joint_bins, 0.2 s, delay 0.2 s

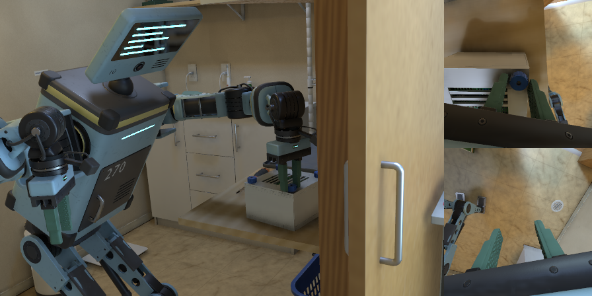R joints 128 103 -73 129 105 -110 5, 290 -473 172, 0 0 -100, 39 -92 0, 50. L joints 126 2 -86 54 -89 96 -160, 615 8 122, 0 0 -100, -54 -84 0, 32. Torso joints 355. Base. Camera 939 -1121 542, -40 88 -26, 92 39 -7

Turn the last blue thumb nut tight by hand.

128 128 128 128 128 128 128 117 128 128 127 129 127 127 217 74 128 128 128 128
